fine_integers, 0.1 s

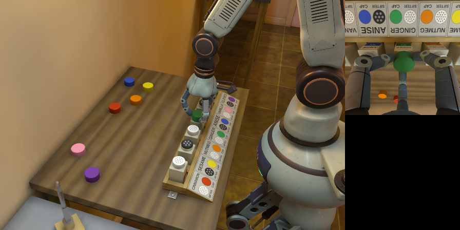R 280 -74 942, 1 0 -100, 71 70 1, 38, tips 0 -25 145, 25 15 145, -24 14 145. Base. Camera 351 750 1570, 1 -79 -61, -100 -5 4
28027,-7441,94199,12037,28890,51,3841,0,-2455,14521,2534,1480,14483,-2381,1417,14543,0,0,0

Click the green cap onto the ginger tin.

28055,-7483,95044,12027,28908,40,5112,0,-3456,14568,3280,1878,14532,-3075,1815,14591,-24,-4,0
